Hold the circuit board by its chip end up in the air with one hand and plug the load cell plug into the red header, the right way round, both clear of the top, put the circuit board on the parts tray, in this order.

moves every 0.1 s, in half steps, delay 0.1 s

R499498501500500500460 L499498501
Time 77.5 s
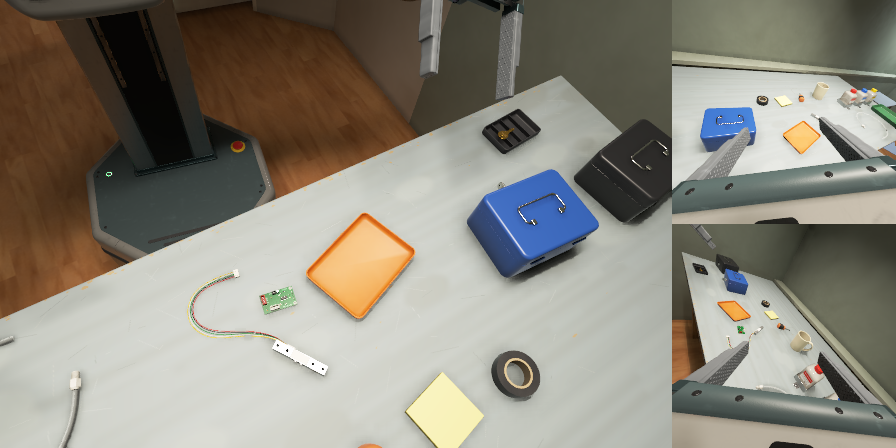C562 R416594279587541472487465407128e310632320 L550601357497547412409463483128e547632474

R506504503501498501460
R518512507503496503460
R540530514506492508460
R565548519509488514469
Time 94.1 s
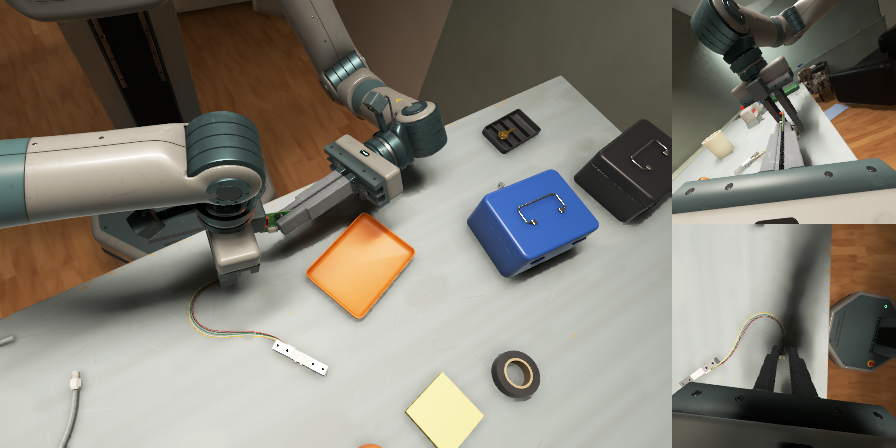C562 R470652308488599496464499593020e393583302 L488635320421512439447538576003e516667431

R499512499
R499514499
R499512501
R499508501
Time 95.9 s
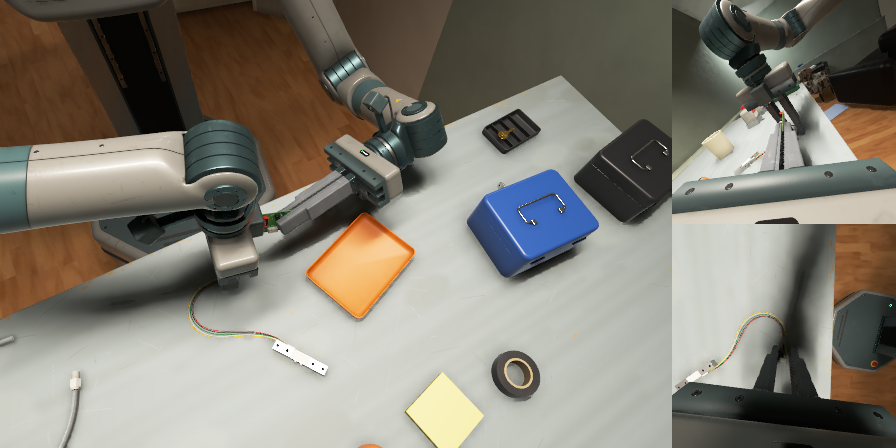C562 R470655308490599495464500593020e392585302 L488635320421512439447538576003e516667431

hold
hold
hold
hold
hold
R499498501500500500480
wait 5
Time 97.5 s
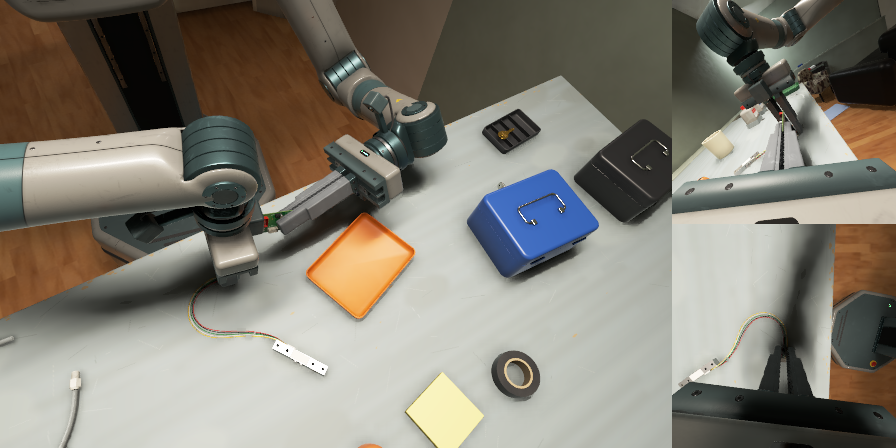C562 R470653308490599495463501593011e392584302 L488635320421512439447538576003e516667431

R508468500503472480500
R510476501502466475500
R511480500502462472500
R513480501504460470500
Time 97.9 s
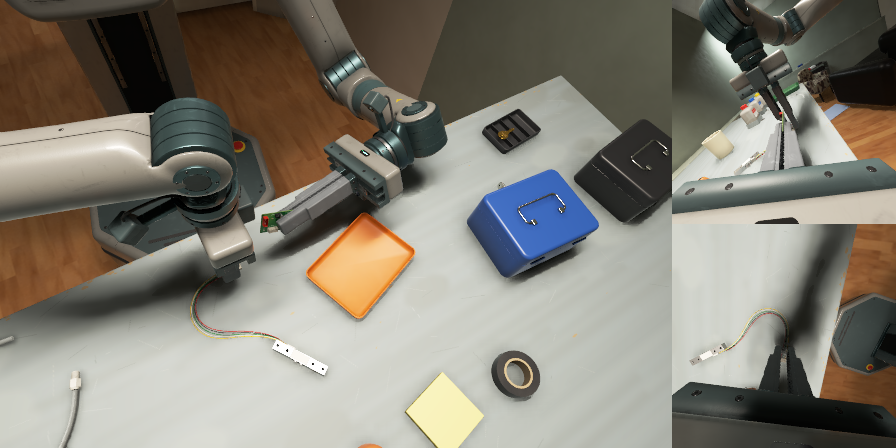C562 R472648308502600496449504586011e387583299 L488635320421512439447538576003e516667431

R513480501504458470500
R513480501504458470500
R511480503504458470500
R511480503502460472500
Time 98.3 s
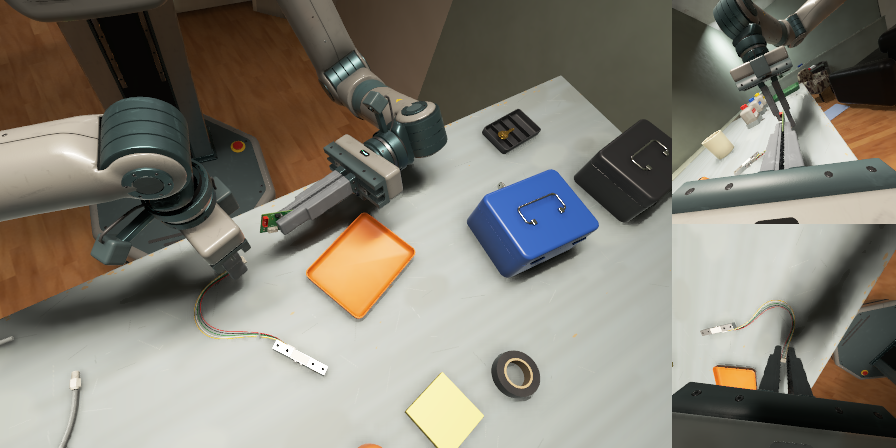C562 R474645308519598500431513572011e378585297 L488635320421512439447538576003e516667431

R511480503501460470500
R513480504498462470500
R513480501495462468500
R513480501492464468500
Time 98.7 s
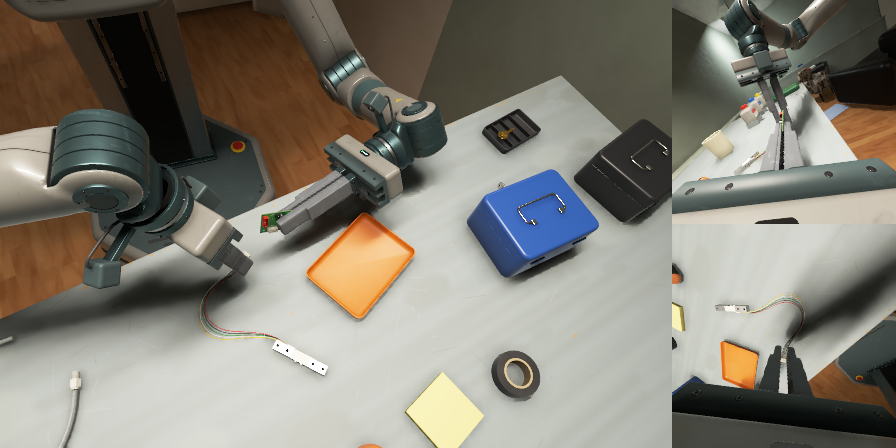C562 R477642308534594507420525554011e370589295 L488635320421512439447538576003e516667431

R513482501488464466500
R513480501487466465500
R511482503487466465500
R513480501487466465500
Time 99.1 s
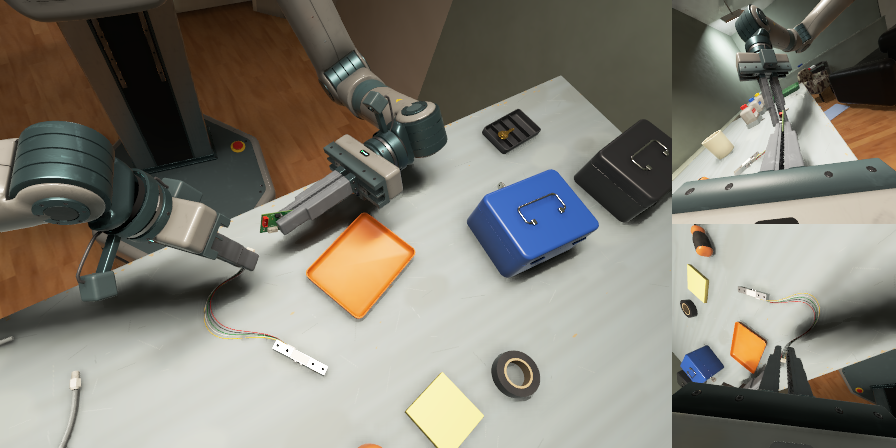C562 R479639308550586510417544535011e363594295 L488635320421512439447538576003e516667431

R511480503487466465500
R513480501487466465500
R511480503485468466500
R511480503484468465500
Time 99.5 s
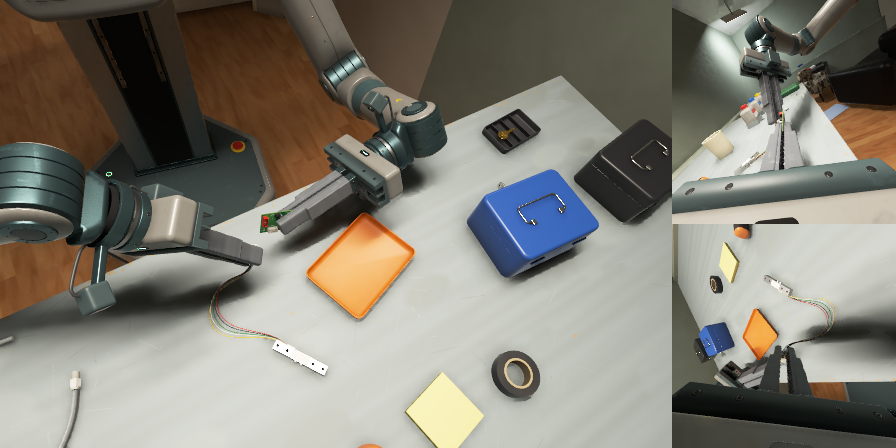C562 R481636308563576515423562515011e356600296 L488635320421512439447538576003e516667431

R511480503481470465500
R511480503480472464500
R513480501478476462500
R513480501475480462500
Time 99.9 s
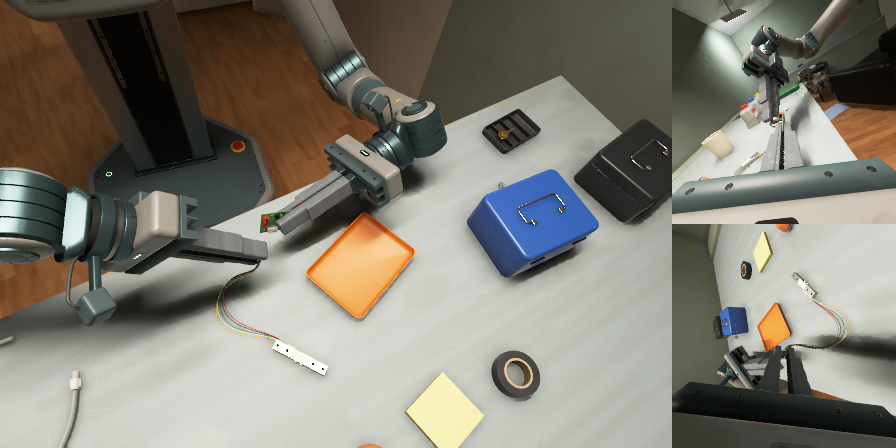C562 R484633308575564519436576495011e351606297 L488635320421512439447538576003e516667431

R514480503474480461500
R514480503474480461500
R513480501474480461500
R513480501474482461500
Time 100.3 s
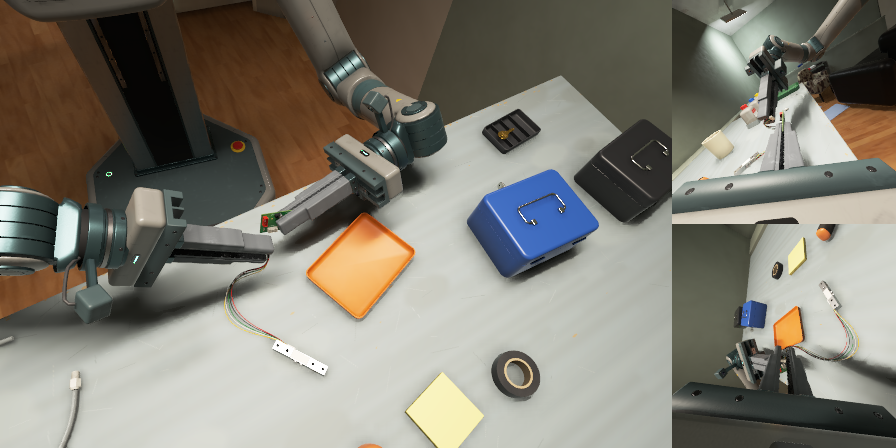C562 R486630309585549520456586476011e347613300 L488635320421512439447538576003e516667431

R511482503474482461500
R510482504475482462500
R507484510477484466500
R503490514481486473500
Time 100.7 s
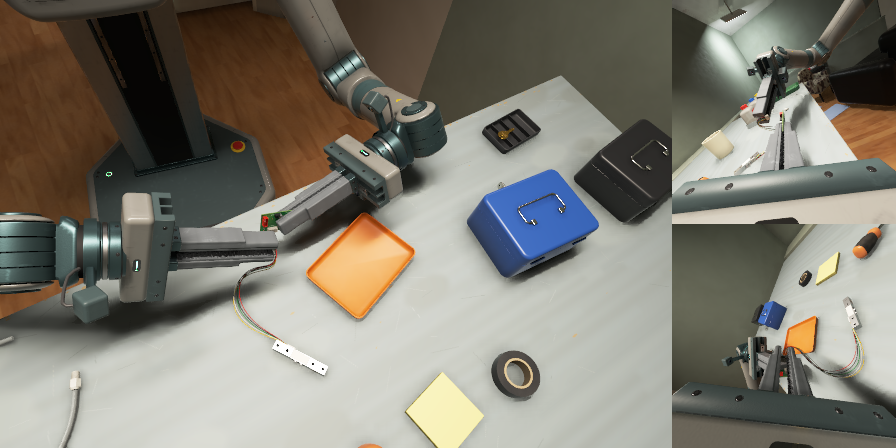C562 R488627309591533524478589459011e345622304 L488635320421512439447538576003e516667431

R497500523487490482500
R492506526
R492506526497498494500
R493506518
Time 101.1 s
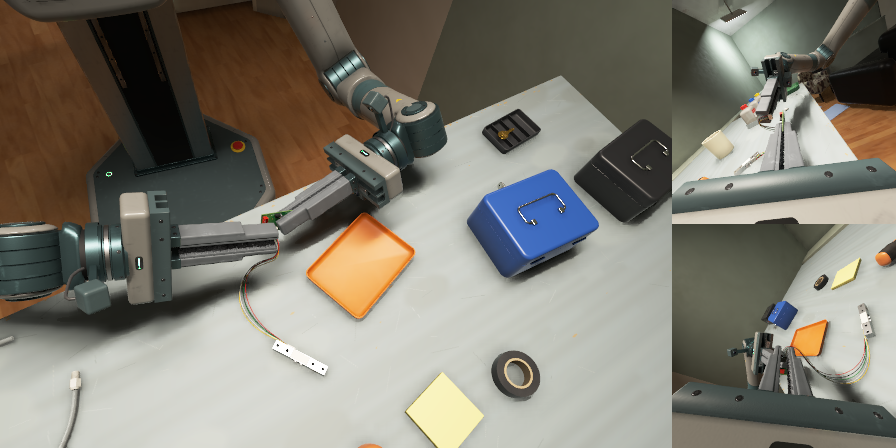C562 R488627312593526527490587452011e344628307 L488635320421512439447538576003e516667431

hold
R497500506
hold
hold
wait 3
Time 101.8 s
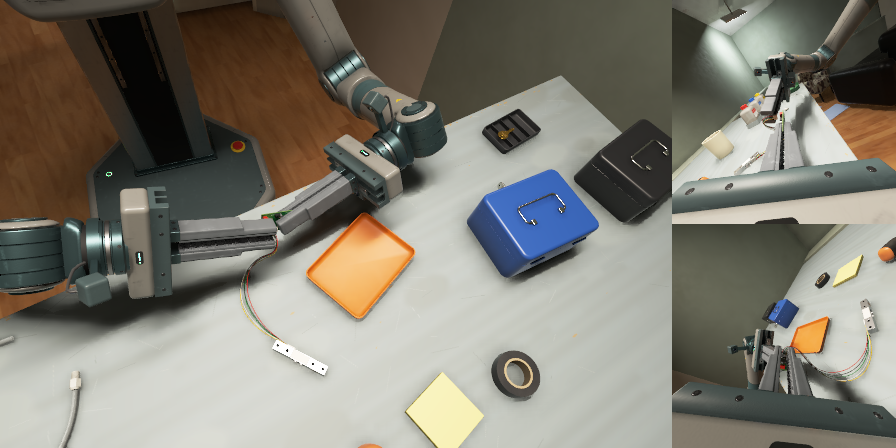C562 R488628314593525527490587452011e343629308 L488635320421512439447538576003e516667431

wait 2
R497498503497500497500
R496498504494500494500
R494498506491498494500
R494496506494498494500
R494498506
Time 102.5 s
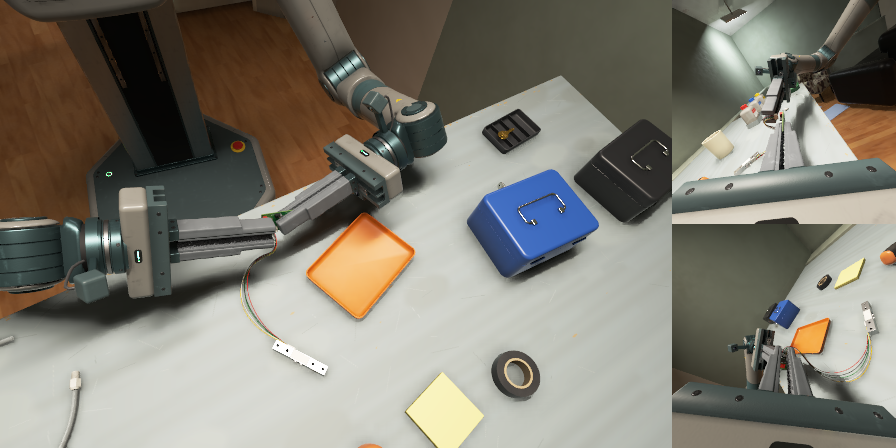C562 R487628314594524526492586449011e342630308 L488635320421512439447538576003e516667431

R494500509499500499500
R494500509
R494500509
hold
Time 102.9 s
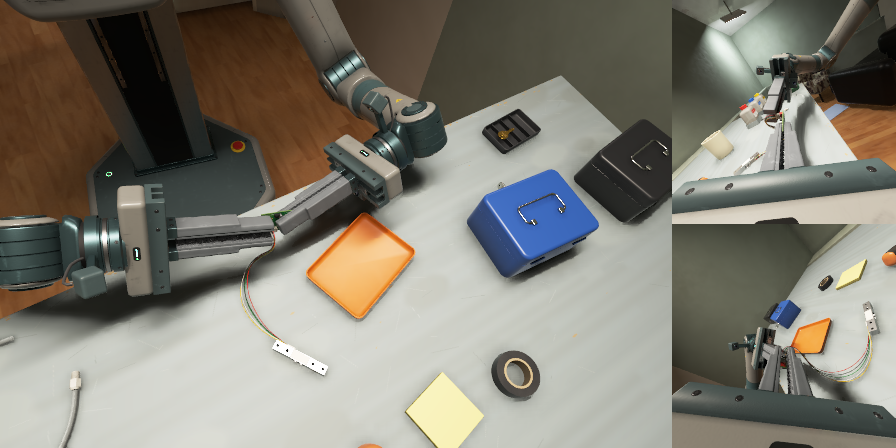C562 R487628315594523526493585448011e341631309 L488635320421512440447538576003e516667431

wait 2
R497500506
R494502509
R493504510
R492504514
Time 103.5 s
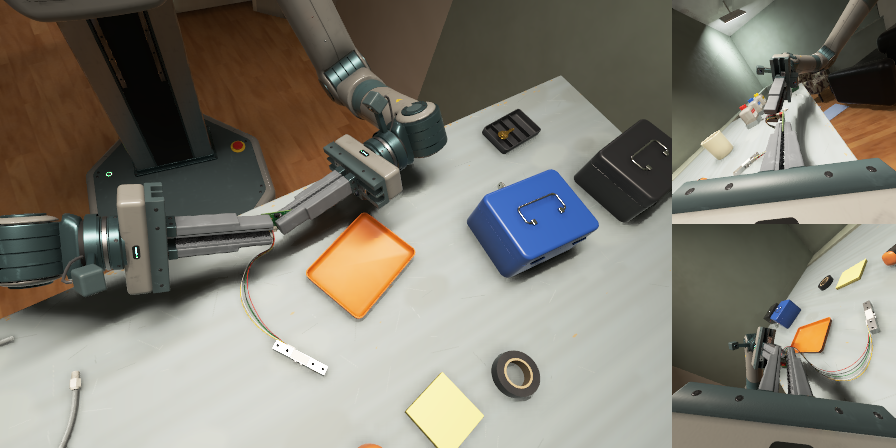C562 R487629315594523526493585448011e341631309 L488635320421512440448538576003e516667431

R489506517
R489508520
R488510521e490500504
R488510524e492500503
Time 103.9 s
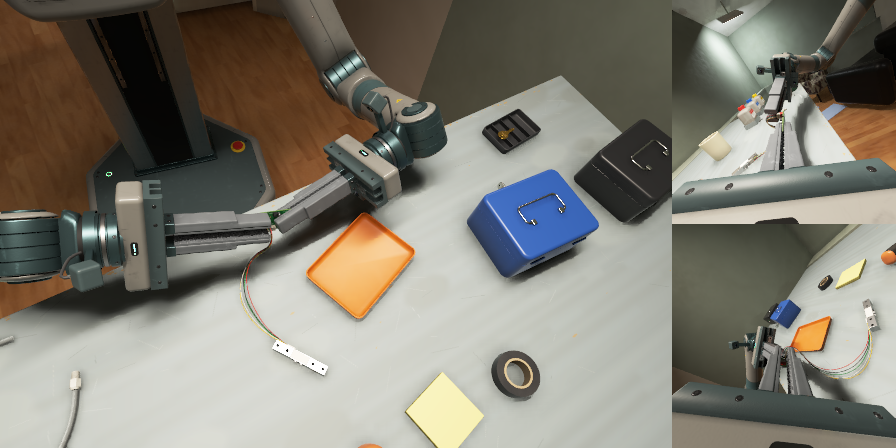C562 R486629316594523524493585448011e340632310 L488636321420513441449538577003e517667431

R488510524e493500502
R489510523e496502501
hold
hold
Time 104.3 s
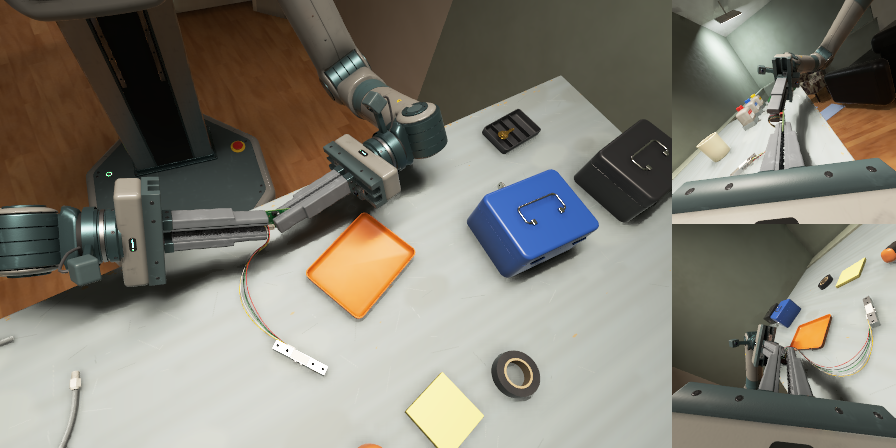C562 R485630317595522524493585448011e338632310 L487636321420513442450538578003e517667431

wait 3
R493508518
R490510519
R490512521
hold
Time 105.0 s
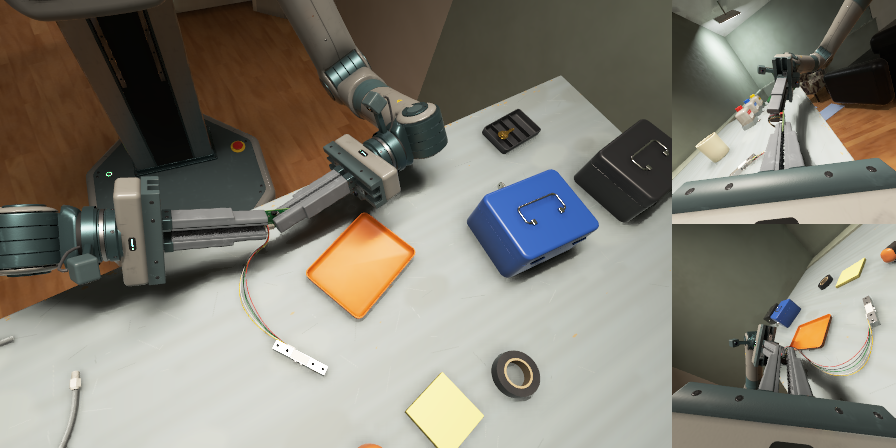C562 R485630318595522524493585448011e338632310 L487636321419513442451538578003e517667431

R493508516
R497504509
R503500500
R507496493
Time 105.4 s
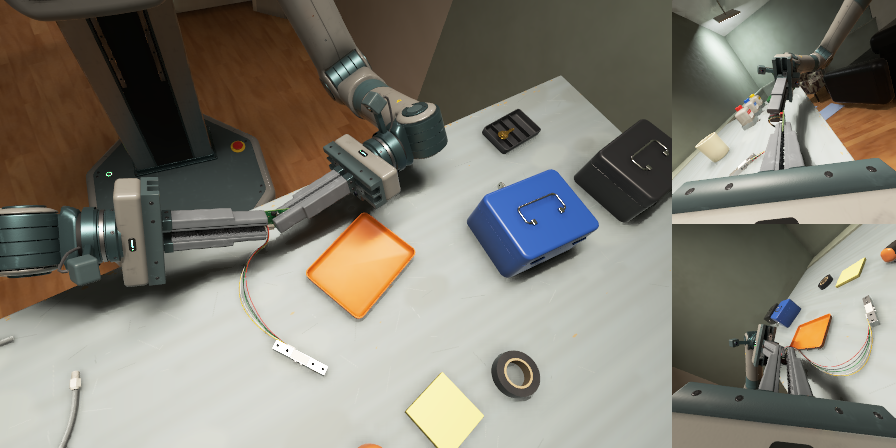C562 R485630317595522524494585448011e338632310 L487636321420514442450538578003e517667431

R508494489
R507492487
R504494490
hold
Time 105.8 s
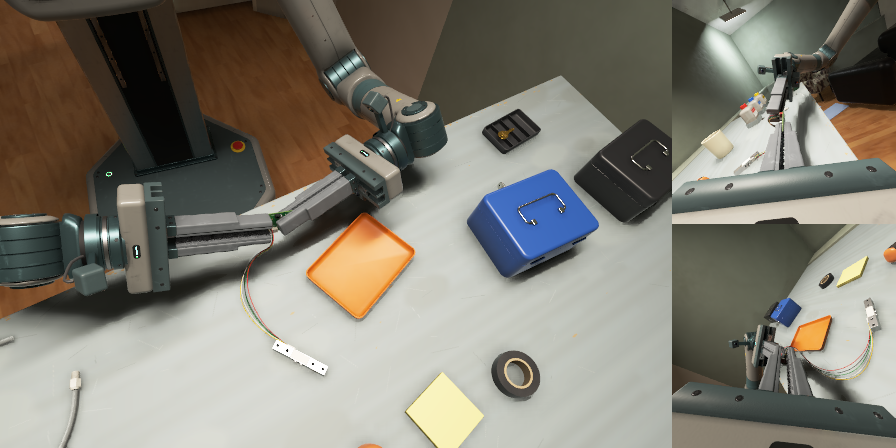C562 R486629316594523527494585448011e341631309 L489635320422513439447538576003e516667431

hold
L496496504
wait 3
R499498501500500500500
hold
hold
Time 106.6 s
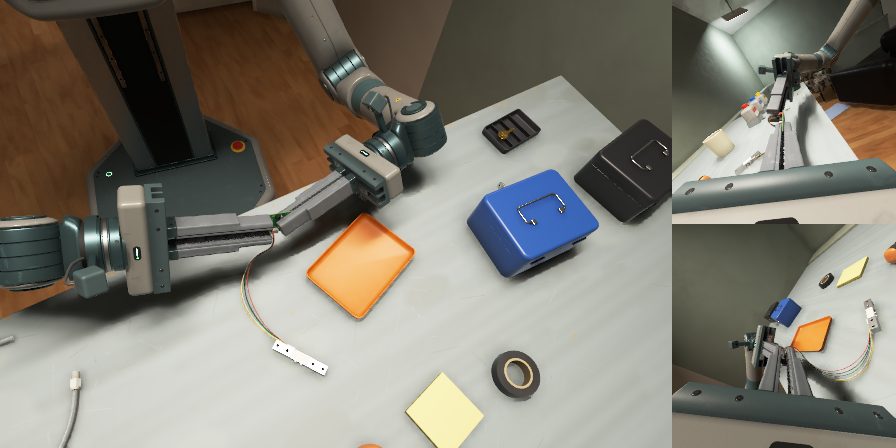C562 R487629315593523527494585449011e341630309 L489635319422512439446537576003e516667431

hold
R499498501500500500500
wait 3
R499498501500500500534
hold
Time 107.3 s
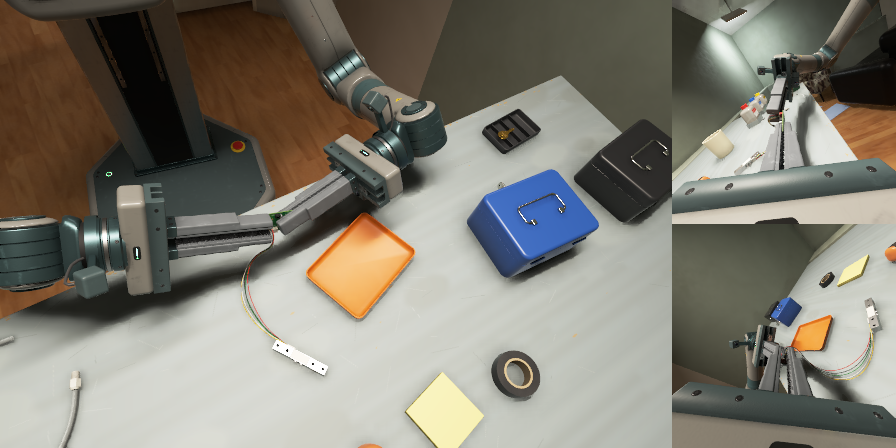C562 R486629316593523528494586449011e341630309 L488635320422512439447537576003e516667431

hold
hold
R499498501
R500498497500496503500
R501500496499490507500
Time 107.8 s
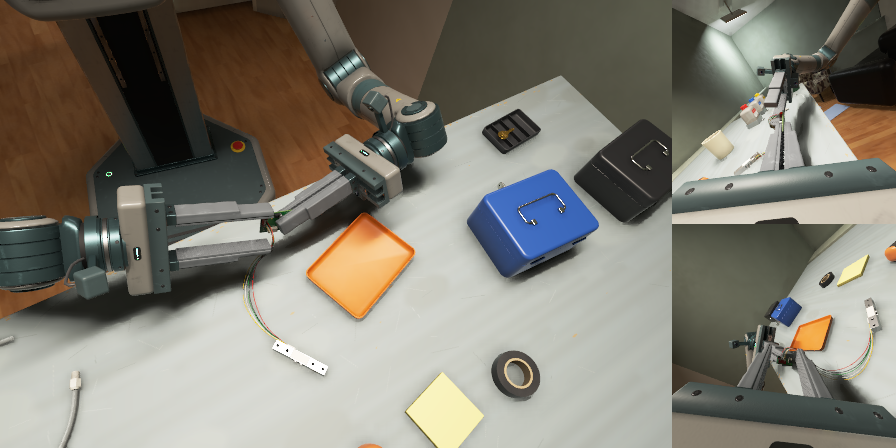C562 R487629316593523528494586449045e341630309 L488635320421512439447538576003e516667431

R503500497502478513500
R503502500502470518500
R501500501505464521500
R501500504505462524500
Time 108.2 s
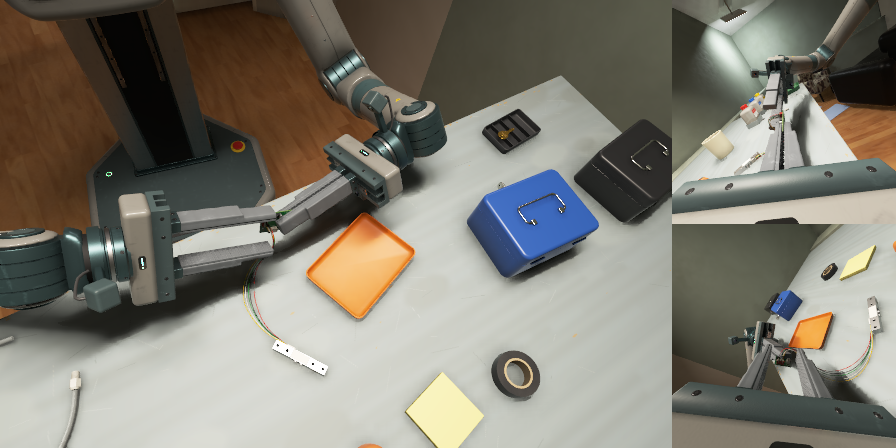C562 R487630315589529537493586449045e346628307 L488635320421512439447538576003e516667431

R500500506505460524500
R499500507505460524500
R497502509505460524500
R497502509505460524500
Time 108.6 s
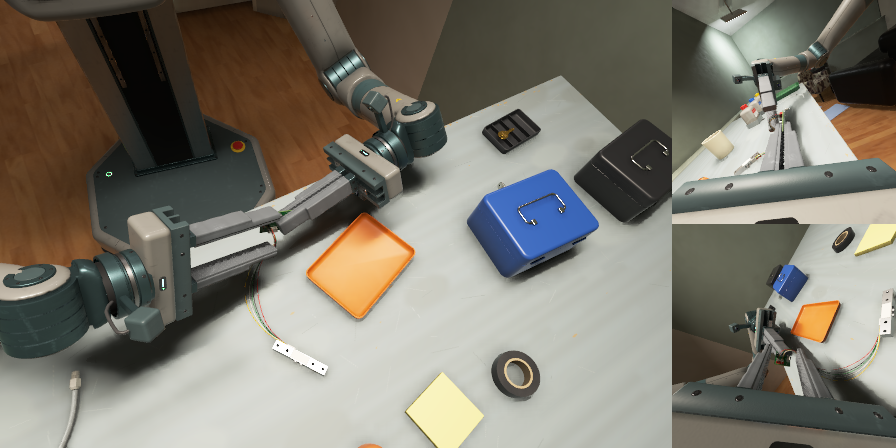C562 R488630315574538556493586450045e358620303 L488635320421512439447538576003e516667431

R497504511506460525500
R497504511505462524500
R496504513503462525500
R493506513502464524500
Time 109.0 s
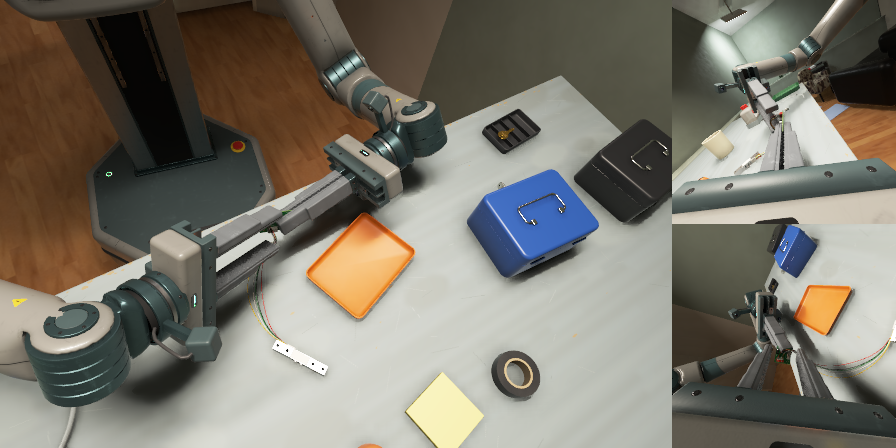C562 R488631317553545572493587452045e374611302 L488635320421512439447538576003e516667431

R493504513502468521500
R493502510502476516500
hold
hold
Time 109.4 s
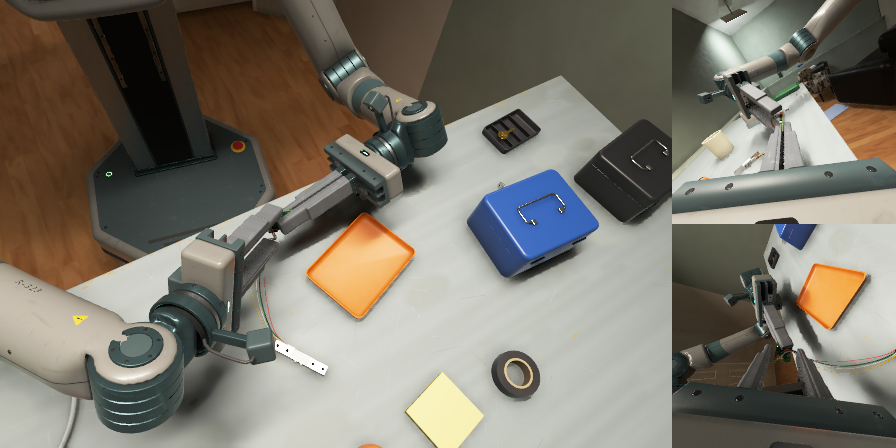C562 R487632318533548581491587452045e390603304 L489635320421512439447538576003e516667431

hold
hold
R499498501500500500460
R499498501500500500460
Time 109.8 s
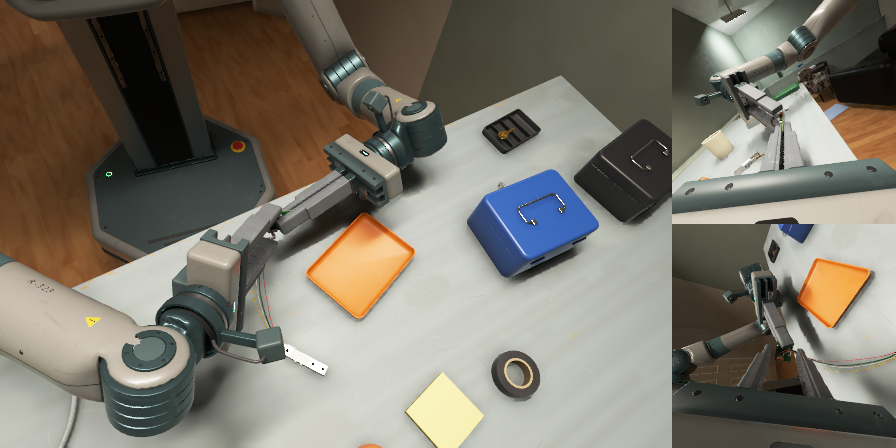C562 R487632319530549582491587451045e392602305 L488635320421512439447538576003e516667431

R499498501500500500460
hold
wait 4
L496498501500500500519
hold
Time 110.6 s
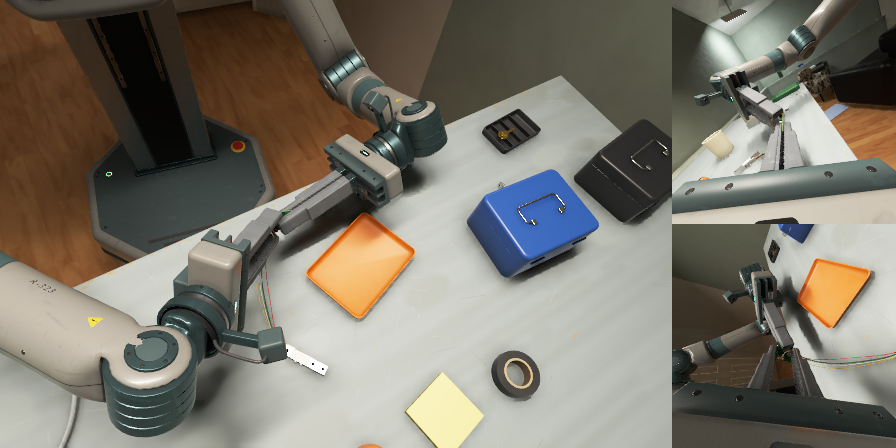C562 R487632319530549582491587452029e392602305 L488635320421512439447538576003e516667431

hold
L499498501
L500498503
L509496508
L520494517
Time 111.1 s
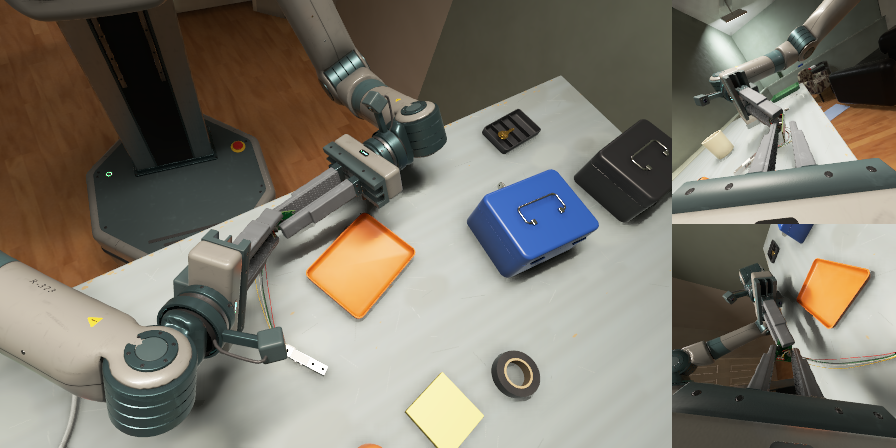C562 R487632318530549582491587451029e392602305 L488635320421512439447537576022e516667431

L537490531500500497500
L550488540503498494500
R503500503494502500500 L554484539505492489500
R509502503489504497500 L551480533511486483500
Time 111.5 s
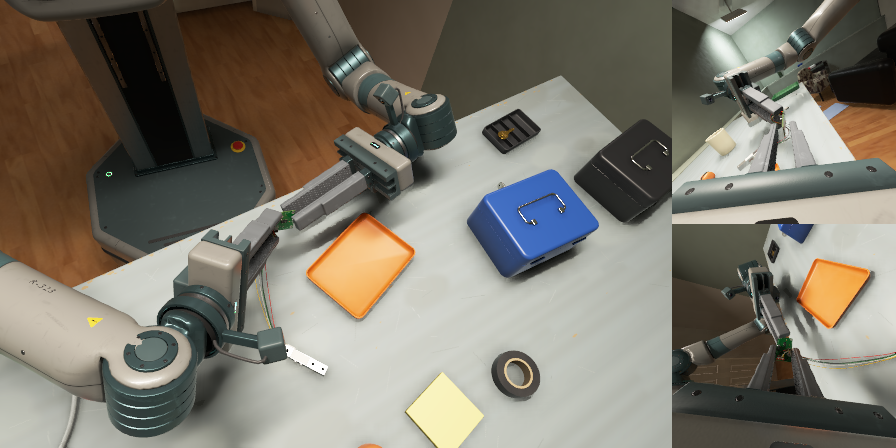C562 R487632318530549582491587452029e392602305 L494634324422513439447538576022e519665435

R518506501477510495500 L543478522517482474500
R527510501469514492500 L538478515521478470500e562454519
R534510500462518491500 L535476509522476466500
R538510501459520488500 L535476509522474466500
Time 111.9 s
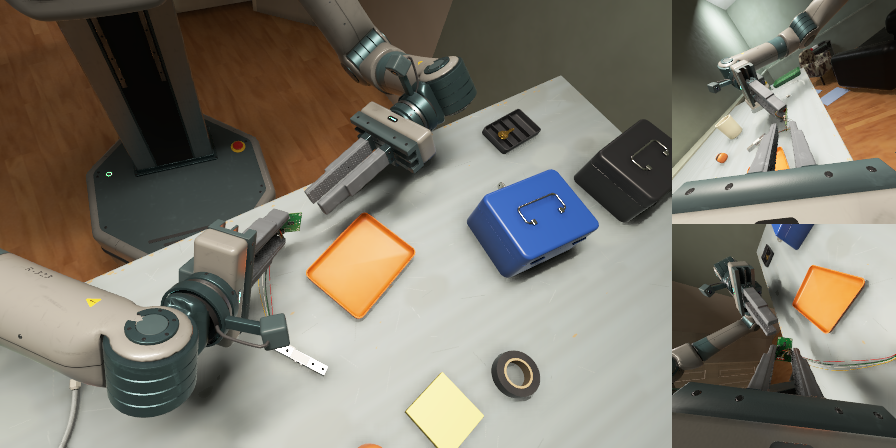C562 R490633319534557575490582443029e389601304 L502631328430528434445538574022e529659441

R541510501457520489500 L535476509524474464500
R541510501456520488500 L537474511522474466500
R541508498456520488500 L537474511524474464500
R541508498456520488500 L537474514522474466500
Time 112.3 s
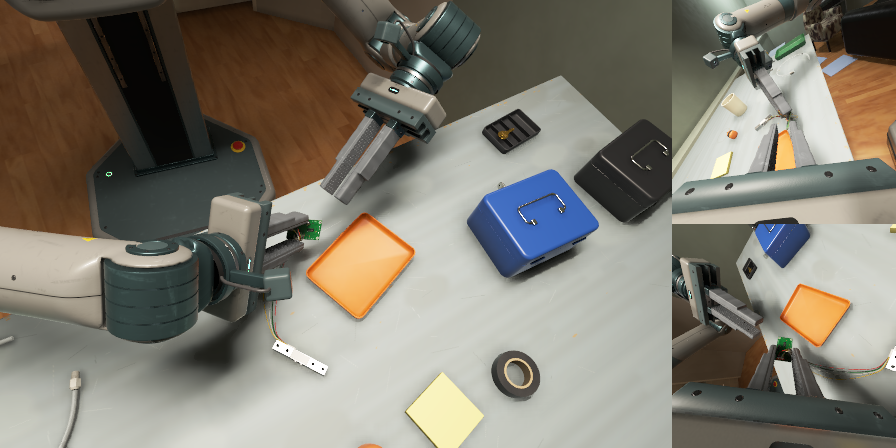C562 R497636319545570555487566426029e384599301 L508628329448549430442540571022e540649441

R541508498457520489500 L537472514524474464500e559428465
R541508498457520489500 L537472514521474464500
R538506498456520488500 L537470514524474464500
R538506498456520488500 L538470515524474464500
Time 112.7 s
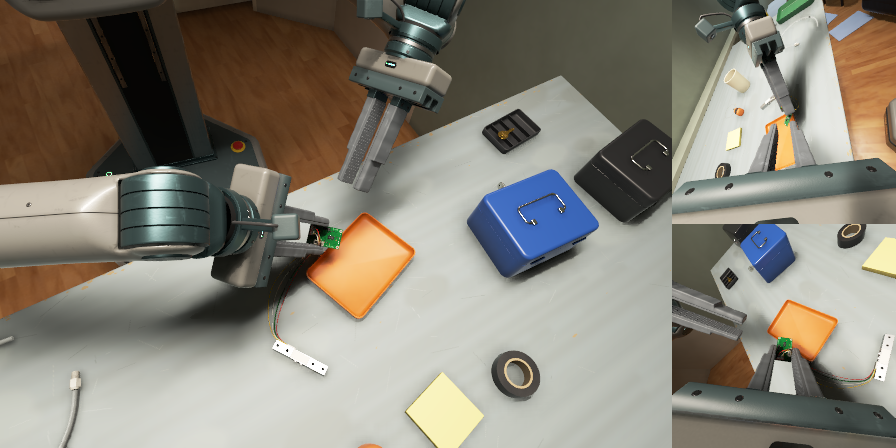C562 R504638318554578531481547414029e383595300 L515624331470567431440543568022e550637437

R538504498456520488500 L538470515524474464500e554398453
R538504498457520489500 L540470516522474466500e555386461
R538502498457520489500 L538468518522474466500e552380461
R537502497457520489500 L540468519522474466500e539386451
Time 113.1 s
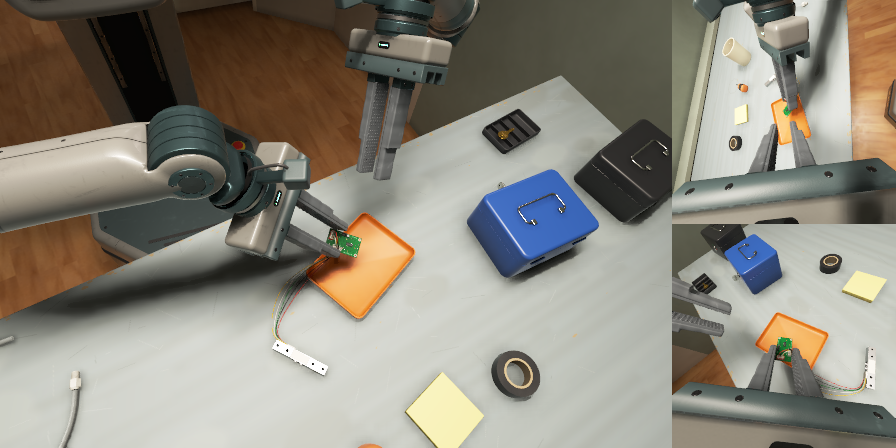C562 R511639317561579504473525407029e386590300 L521619333495579439439547564022e559621429

R534506497460518489500 L537468519522476466500e525402440
R530512498465516491500 L534470516519478469500e515420445
R520524500473512493500 L526474514517482474500e509440453
R513532501483508495500 L517480511511488483500e502458466
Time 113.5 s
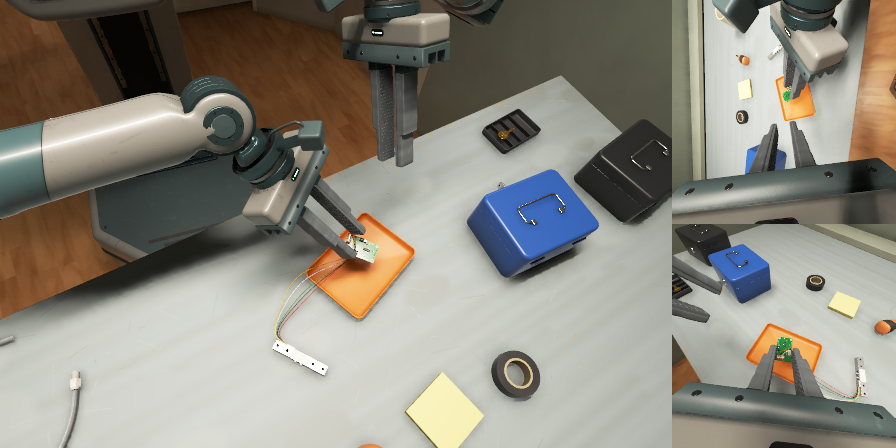C562 R517641317564574480464506407029e393590303 L528615336519584450440551562022e564604420

R504534501 L507488507507492490500e501478479
R500528500
L499496501
hold
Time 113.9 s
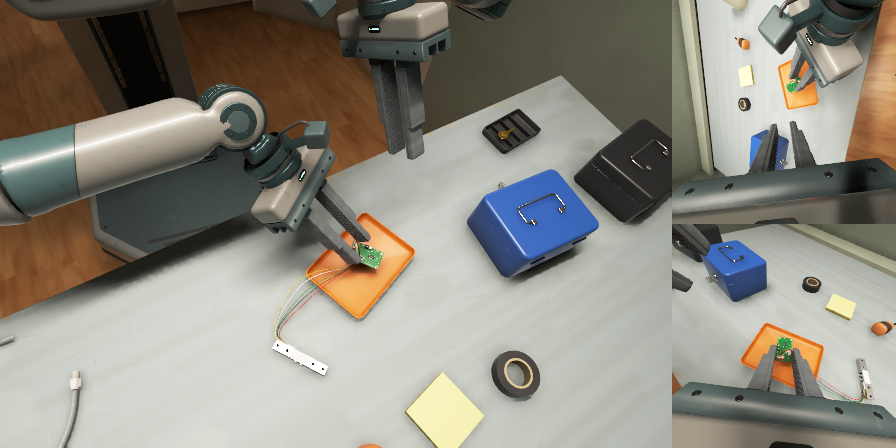C562 R519646316565571472461500408029e396595305 L531612337529585456440552560022e565598416

hold
hold
hold
R497504500
R499510499499500499500
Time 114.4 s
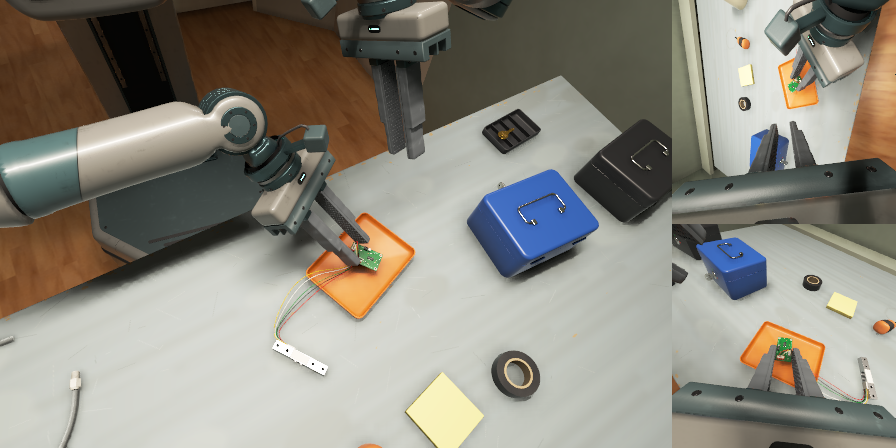C562 R519647317565571472461500408029e396595305 L531612337529585456440552560022e565598416

R499518499
R497522500
R497520500
R497514500
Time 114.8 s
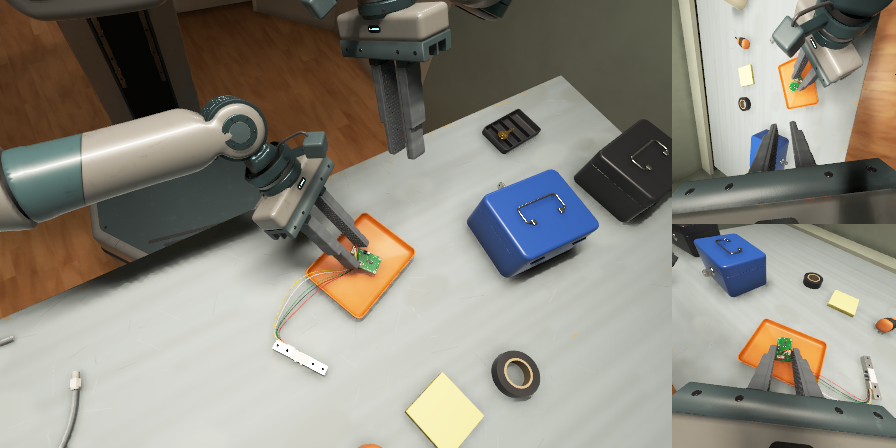C562 R519650316565570472461499408029e395597305 L531612337529585456440552560022e565598416

hold
hold
hold
R499498501501500499511
hold
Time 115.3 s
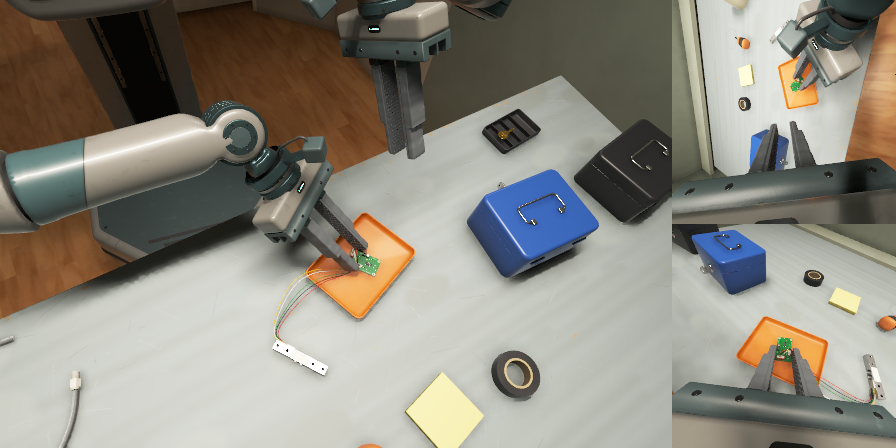C562 R519652316566570472461499408029e395599306 L531612337529585456440552560022e565598416

hold
hold
R496496501
R493492504
R489486506
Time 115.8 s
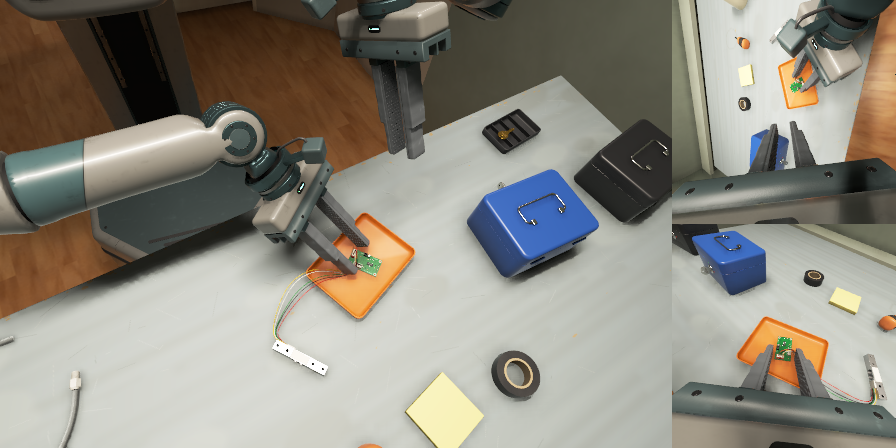C562 R519652316566570472461500408040e395599306 L531612337529585456440552560022e565598416

R480474509
R472462512
R458448518499502501500
R447438523
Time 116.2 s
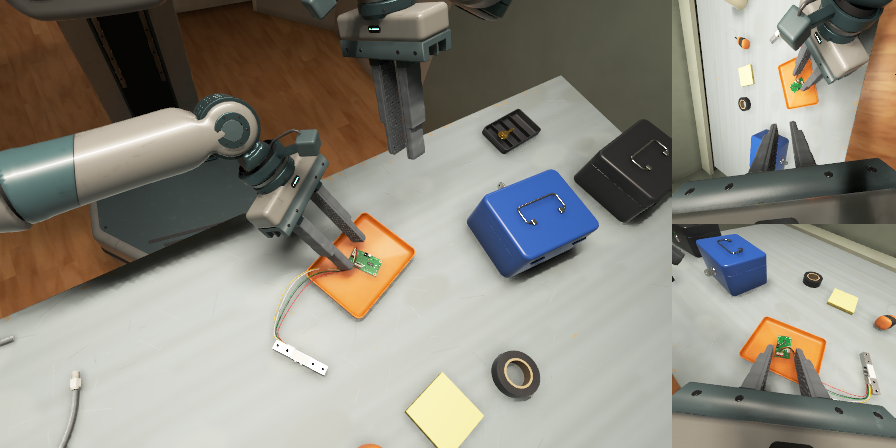C562 R517649317566570472461500408040e393598304 L531612337529585456440552560022e565598416

R435430529497502500500
R428426531497504500500e470452479
R427426532496504501500e471452481
R430432529e474452483
